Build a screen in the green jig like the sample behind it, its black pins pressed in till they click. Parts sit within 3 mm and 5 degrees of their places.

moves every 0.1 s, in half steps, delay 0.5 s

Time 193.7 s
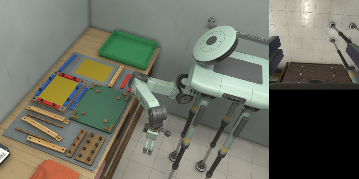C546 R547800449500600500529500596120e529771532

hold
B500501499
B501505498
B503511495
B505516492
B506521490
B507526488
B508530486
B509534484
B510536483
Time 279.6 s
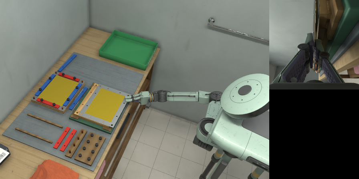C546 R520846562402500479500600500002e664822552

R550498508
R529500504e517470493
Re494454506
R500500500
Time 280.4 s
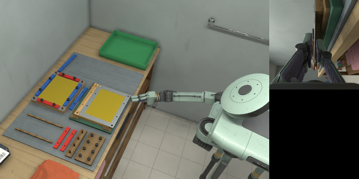C546 R531847564402500479500600500008e672818548

R499468493499514486540
R498452492500526475540
R498462487497532467540
R498474487497534460540
R497480485496536457540e536534488
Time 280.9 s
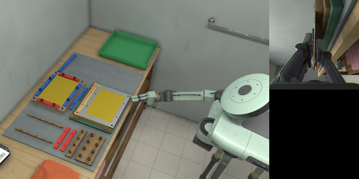C546 R531847564402500479500600500008e670815549

R497482485497536460540e513552505
R498482492497536460540e478514516
R495484488503522456540e449428511
R492484485511504454540e436386502
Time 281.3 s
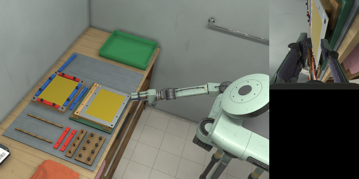C546 R530839562402520498520598497032e671793547

R488484480516480457540e443414501
R487488477516458461539e455476512
R488490476517446464500e457518525
R486492472517438464500e444520529
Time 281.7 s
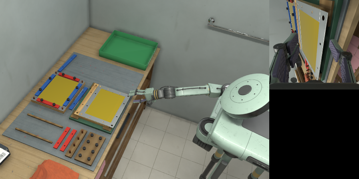C546 R529835559415548520546587486068e673798547

R484494471519436460500
R483496473521436461500
R483496473521436461500
R483496473521436461500
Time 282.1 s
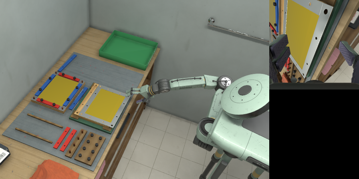C546 R527832555430570513571570507103e661782548

R481496472521438461500e389500509
R480496469522436459500e382498500
R478498468521438461500e381504493
R478496465521440461500e381496482
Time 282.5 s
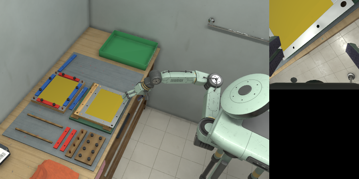C546 R524830548451587495574544551120e646783553

R479496471517452468500
R490498485
R499500497502496496500
R502500501500500500500
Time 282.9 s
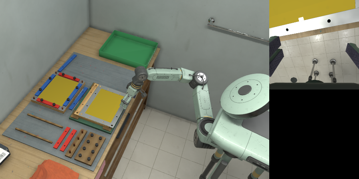C546 R520829542481598493550515585120e623782555

hold
hold
hold
R503524499
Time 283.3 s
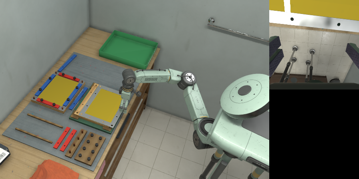C546 R516829537500600500526500597120e605781552

R504550497
R503568499e505528512
R502572501e503530511
R502566501e504528509
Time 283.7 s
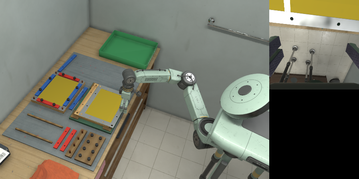C546 R516829537500600500526500597120e604781551

R500552500
R495528502
R490514502
R483502507
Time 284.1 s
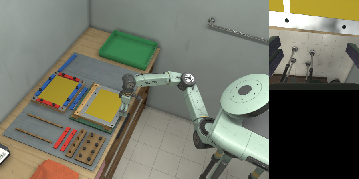C546 R517840537500600500526500597120e605785553

R476500510
R474500511
R476500510
R482500508
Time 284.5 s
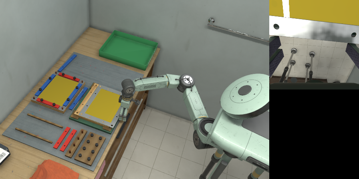C546 R516849537500600500526500597120e605790555

R486500506
R491500504
R495500502
R497500501
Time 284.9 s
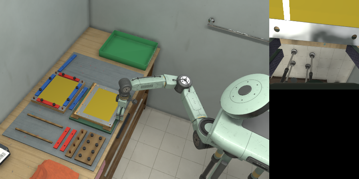C546 R512849539500600500526500597120e601792554

hold
hold
R503498499
R506492497
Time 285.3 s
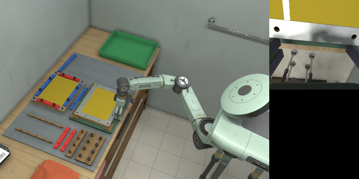C546 R509849540500600500526500597120e598792553

R506464497e506476497
R502436492500500500460e503462490
R495424459500500500460e489458483
R490432422500500500460e476462478
R483456391500500500460e464466474
R483484375500500500460
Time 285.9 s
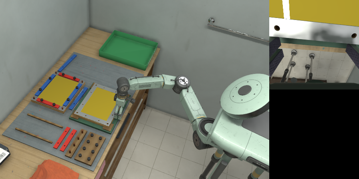C546 R509849540500600500526500597120e599792553

R484500369500500500460
R483502371500502500460e444488465
R482502368498500499460e438486458
R482502368498500499460e433494455
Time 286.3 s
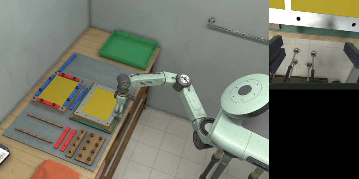C546 R509834532500600500526500597110e597784550

R482502372500500500460e428518457
R484502373499500502468
R485502383
R487500405
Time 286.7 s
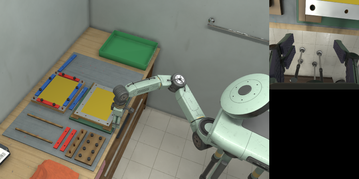C546 R505832505500600501527499596074e586780544

R492500443
hold
R500500500498500499500
R501500503
